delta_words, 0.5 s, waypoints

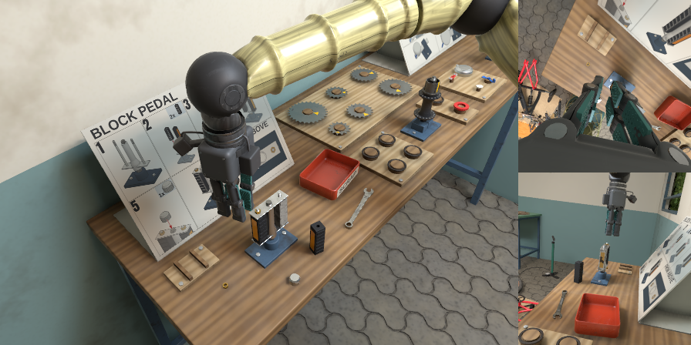R -71 488 471, 0 100 0, 45 0 89, 17. Camera 667, -4 66 75, 100 6 0

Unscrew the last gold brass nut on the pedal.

R right 24 down 30 away 36 cw 19
